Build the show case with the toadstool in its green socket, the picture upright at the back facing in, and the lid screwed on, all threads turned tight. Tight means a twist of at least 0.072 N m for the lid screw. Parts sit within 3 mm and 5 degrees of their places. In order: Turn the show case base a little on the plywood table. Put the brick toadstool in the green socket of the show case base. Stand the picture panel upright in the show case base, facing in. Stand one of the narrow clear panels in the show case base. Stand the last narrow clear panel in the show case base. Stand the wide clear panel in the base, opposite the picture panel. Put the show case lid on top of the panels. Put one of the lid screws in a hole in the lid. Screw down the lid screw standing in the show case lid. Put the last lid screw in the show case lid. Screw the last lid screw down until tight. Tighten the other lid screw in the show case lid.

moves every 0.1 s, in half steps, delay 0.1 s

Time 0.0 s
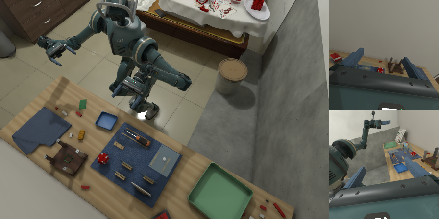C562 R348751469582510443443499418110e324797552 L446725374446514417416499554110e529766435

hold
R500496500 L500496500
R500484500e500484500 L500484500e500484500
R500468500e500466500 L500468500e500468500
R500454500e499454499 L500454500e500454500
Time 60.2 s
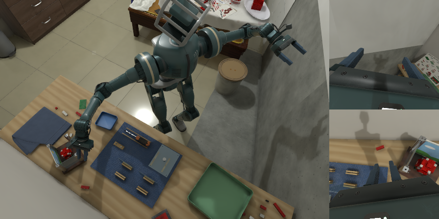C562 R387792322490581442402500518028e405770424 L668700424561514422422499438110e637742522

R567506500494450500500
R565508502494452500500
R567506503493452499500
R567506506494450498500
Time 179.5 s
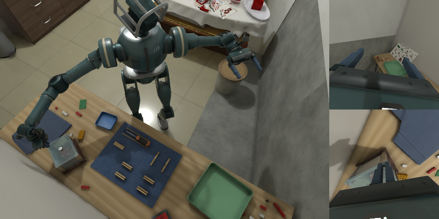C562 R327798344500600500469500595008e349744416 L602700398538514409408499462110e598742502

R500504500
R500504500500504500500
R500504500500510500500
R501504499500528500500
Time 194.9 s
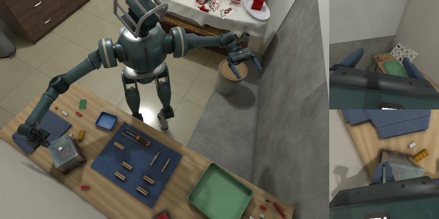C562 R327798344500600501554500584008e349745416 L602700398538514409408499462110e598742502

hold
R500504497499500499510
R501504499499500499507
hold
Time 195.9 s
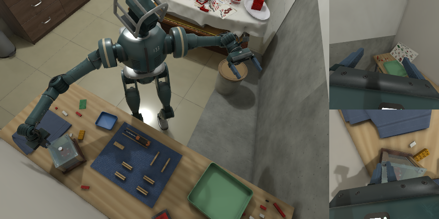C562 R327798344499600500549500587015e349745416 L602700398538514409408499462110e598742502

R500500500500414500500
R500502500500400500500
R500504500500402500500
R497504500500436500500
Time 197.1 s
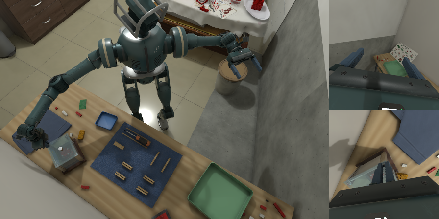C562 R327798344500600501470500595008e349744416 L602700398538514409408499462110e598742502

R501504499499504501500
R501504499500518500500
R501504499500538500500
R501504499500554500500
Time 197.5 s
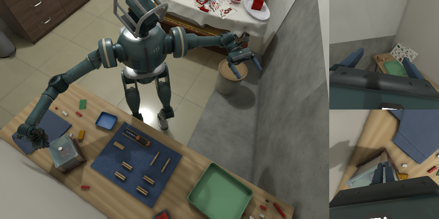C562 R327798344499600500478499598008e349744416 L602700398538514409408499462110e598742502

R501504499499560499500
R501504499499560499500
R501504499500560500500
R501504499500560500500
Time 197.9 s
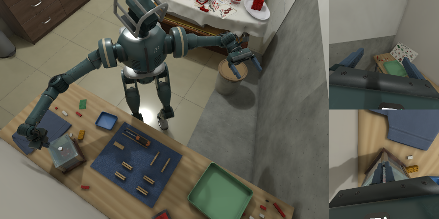C562 R327798344500600500519500598008e349744416 L602700398538514409408499462110e598742502

R501504499499562499500
R501504499499548499500
R501504499501526499500
hold
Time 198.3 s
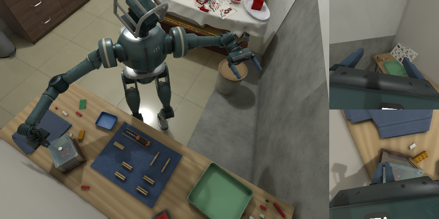C562 R327798344500600500553500585008e349745416 L602700398538514409408499462110e598742502

R501504499500502500500
hold
hold
R501504499500500500510
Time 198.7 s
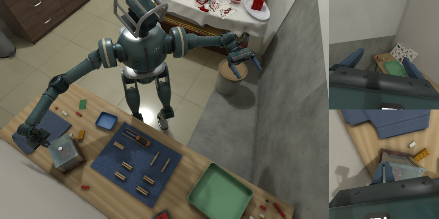C562 R327798344499600500554500584008e349745416 L602700398538514409408499462110e598742502

R501504499500500500507
hold
hold
hold
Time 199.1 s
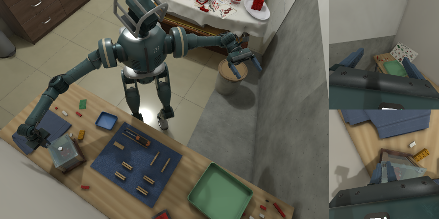C562 R327798344499600500554500584015e349745416 L602700398538514409408499462110e598742502

hold
R501504499500502500485
hold
hold
hold
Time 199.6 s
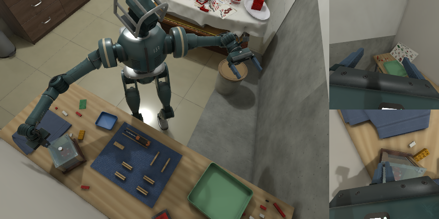C562 R327798344499600500554500584008e349745416 L602700398538514409408499462110e598742502

hold
R504504498499504499500
R504502498499516499500
R504502498500536500500
R504502498500552500500
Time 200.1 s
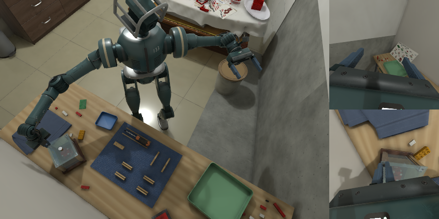C562 R327798344499600500564500577008e349745417 L601700398538514409408499462110e598742502

R504502498500556497500
R503504500500556497500
R503504500501558499500
R503502500501558499500
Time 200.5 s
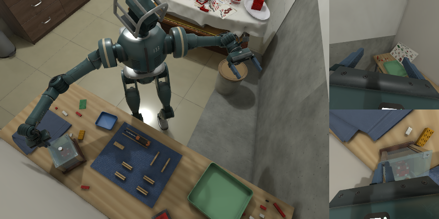C562 R327798344499600500589500545008e349745416 L602700398538514409408499462110e598742502

R503502500500558500500
R503502500500546500500
R504502501501524499500
hold
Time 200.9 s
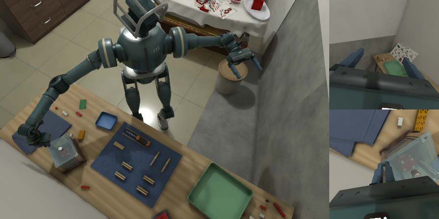C562 R327798344499600500599501516008e349745416 L601700398538514409408499462110e598742502

hold
hold
R504502501499500499510
R504502501499500499507
hold
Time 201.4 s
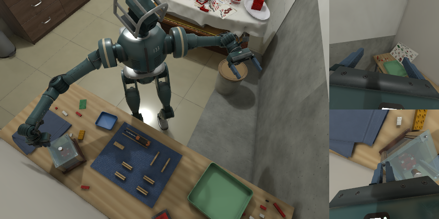C562 R328798344499600500599501516015e349745417 L602700398538514409408499462110e598742502

hold
hold
hold
R501502499501490499500
R501500499501474499500
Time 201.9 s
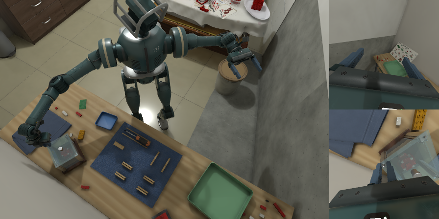C562 R328798344500600500598500519015e349745416 L602700398538514409408499462110e598742502

R500498500500448500500
R500500500499426501500
R499502499499414501500
R500504500501418501500
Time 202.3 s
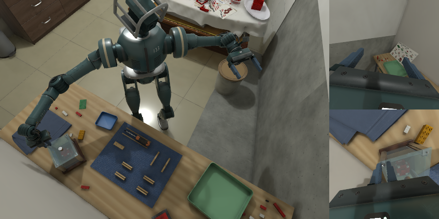C562 R328798344500600500578500563015e349745416 L602700398538514409408499462110e598742502

R499504501501448501500
R497502500500482500500
hold
hold
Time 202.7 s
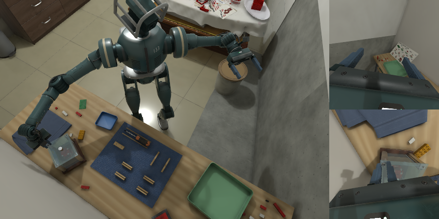C562 R328798344500600500561500579016e349745416 L602700398538514409408499462110e598742502

R499502501500500500485
hold
hold
hold
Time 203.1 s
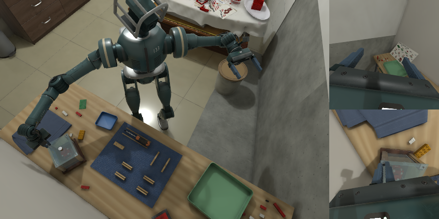C562 R328798344500600500561500579008e349745416 L602700398538514409408499462110e598742502

hold
R500504500500502500500
R500504500500508500500
R500504500500526500500
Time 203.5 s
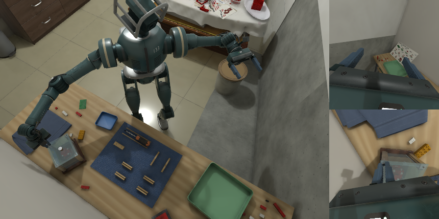C562 R328798344500600500563500578008e349745416 L602700398538514409408499462110e598742502

R500504500500546500500
R500504500500556500500
R501504501500558500500
R503504500501558499500
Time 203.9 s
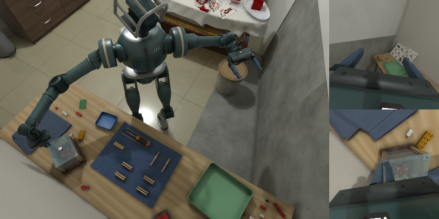C562 R327798344499600500586501551008e349745416 L602700398538514409408499462110e598742502

R503504500501556499500
R503504500500556500500
R503502500499554499500
R503504500500536497500
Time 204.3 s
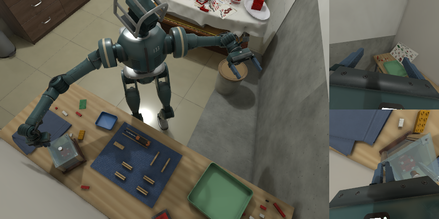C562 R327798344499600500599501513008e349745416 L601700398538514409408499462110e598742502

hold
hold
R503504500500502500510
hold
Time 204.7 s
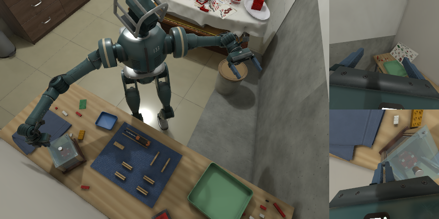C562 R327798344499600500600501507010e349745416 L602700398538514409408499462110e598742502

hold
hold
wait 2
R506484500501498499500
R507466498501496499500
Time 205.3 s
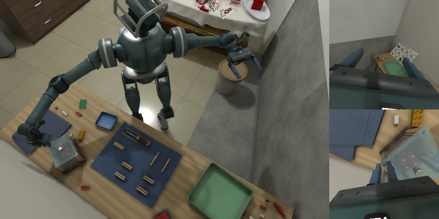C562 R327798344499600500600501507018e349745416 L601700398538514409408499462110e598742502

R505454497500484500500
R510456498500468500500
R514468496500456500500
R515482495500450500500
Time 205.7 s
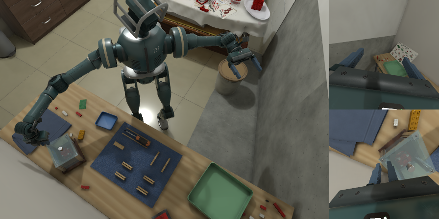C562 R329789344500600501597500523018e349742416 L602700398538514409408499462110e598742502

R518494495500444500500
R521498494500436500500
R525500493500424500500
R526500491500412500500
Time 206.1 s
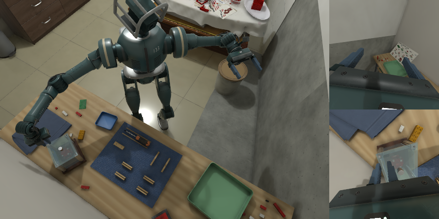C562 R333787342500600501578500563018e349742415 L601700398538514409408499462110e598742502

R529500491500406500500
R529500491500404500500
R529500491500404500500
R529500491500406500500
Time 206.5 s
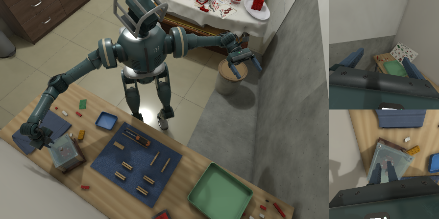C562 R339787341500600501520500598018e350742414 L601700398538514409408499462110e598742502

R529500491500406500500
R529500491500404500500
R529500491500404500500
R529500491500404500500
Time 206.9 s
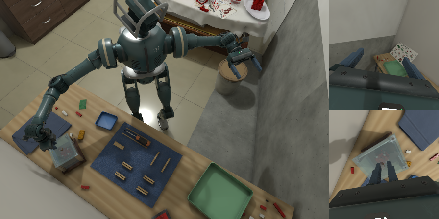C562 R346787339500600500453499588018e351742413 L601700398538514409408499462110e598742502

R529502491500404500500
R529500491500404500500
R529500491500404500500
R531500492500404500500
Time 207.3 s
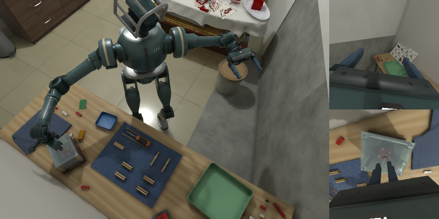C562 R352787337499600501407499536018e352742411 L601700398538514409408499462110e598742502

R531500492500404500500
R529500491500404500500
R529500491500404500500
R529500491500404500500
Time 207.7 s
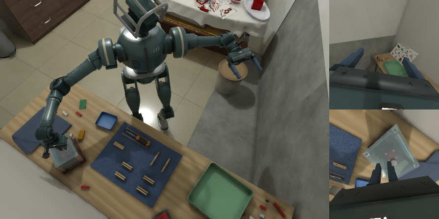C562 R358787335499600500405499467018e353742409 L602700398538514409408499462110e598742502

R529500491500404500500
R529500491500404500500
R528500493500404500500
R528500493500404500500
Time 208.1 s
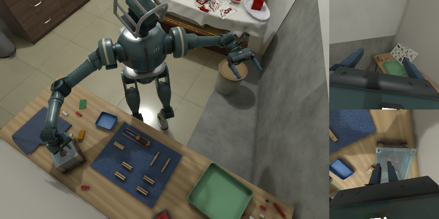C562 R364787333499600500449500414018e355742407 L602700398538514409408499462110e598742502

R529500491500408500500
R526500491500416500500
R519500493500432500500
R514500496501452499500
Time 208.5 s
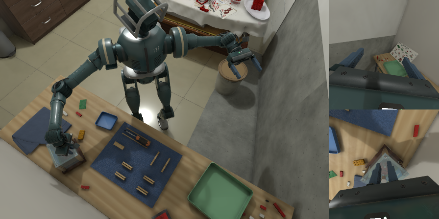C562 R370787331499600500511500401018e357742405 L602700398538514409408499462110e598742502

R507500498501476499500
R503500500500492500500
hold
hold
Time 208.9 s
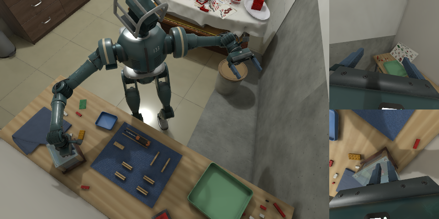C562 R372787331500600500527500404018e357742405 L601700398538514409408499462110e598742502

R497510497500472500500
R497518495500440500500
R498524496500420500500
R497528497500408500500
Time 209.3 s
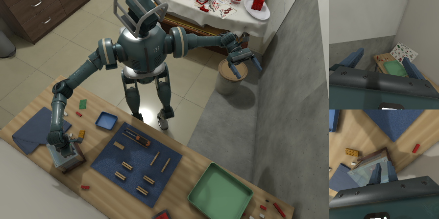C562 R371789330500600500553500415018e358743404 L601700398538514409408499462110e598742502

R497528497500402500500
R499526499500404500500
R500526500500416500500
R500524500500432500500
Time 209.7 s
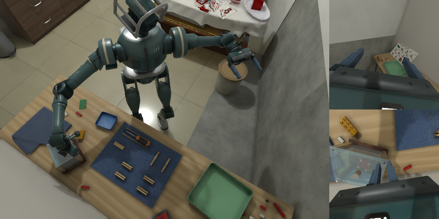C562 R371795330500600500595500469018e358744404 L602700398538514409408499462110e598742502

R500516500500460500500
R500506500500484500500
hold
hold
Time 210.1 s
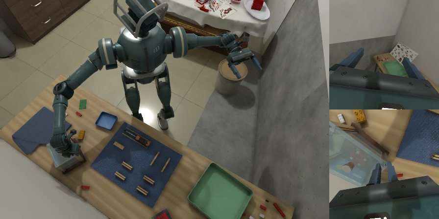C562 R371797330500600500600500494018e358744404 L602700399538514409408499462110e598742502

R499504499500502500482
hold
hold
hold
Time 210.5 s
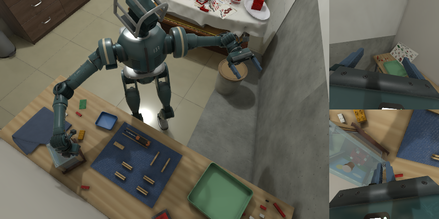C562 R371797330500600500600500493009e358744404 L602700399538514409408499462110e598742502

hold
hold
R499504499500508500500
R499504499500548500500
R500504497500592500500
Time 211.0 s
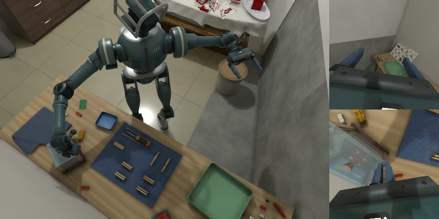C562 R371797330500600500599500488008e358744404 L602700399538514409408499462110e598742502

R500504497500614500500
R500504497500618500500
R500504497500618500500
R500504497500618500500e506514500
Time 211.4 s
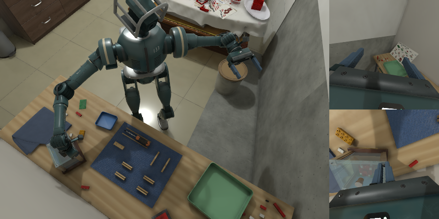C562 R371797330500600501560501420008e359745404 L602700399538514409408499462110e598742502

R500504497500616500500
R500504497499618499500
R500504497499618499500
R500504497500618500500
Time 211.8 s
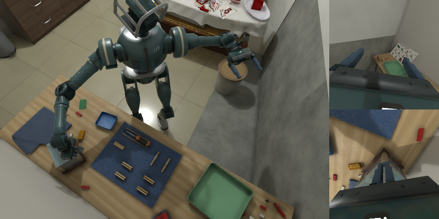C562 R371797330500600500481500402008e359747404 L602700399538514409408499462110e598742502

R500504497500618500500
R500504497500618500500
R500504497500620500500
R500504497500620500500
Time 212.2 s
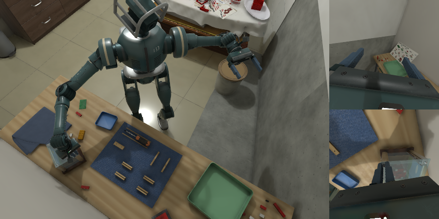C562 R371797330500600501414500449008e360748404 L602700399538514409408499462110e598742502

R500504497500618500500
R500504497500616500500
R500504497500600500500
R500504497500584500500
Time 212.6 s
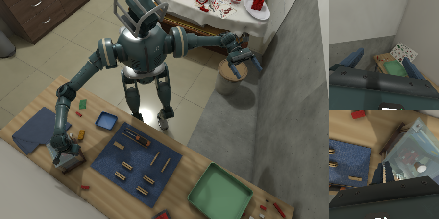C562 R371797330500600501404500529008e360749404 L602700399538514409408499462110e598742502

R500504497499576499500
R500504497499574499500
R501504499500574500500
R501502499500574500500e506512500
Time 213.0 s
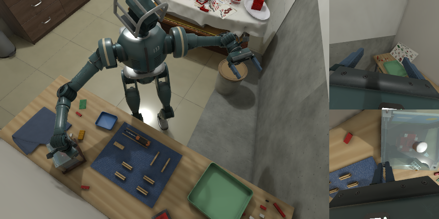C562 R371798330500600500433500574008e361750404 L602700399538514409408499462110e598742502

R501502499500574500500
R501502499499574499500
R501502499499574499500
R503502497500568500500
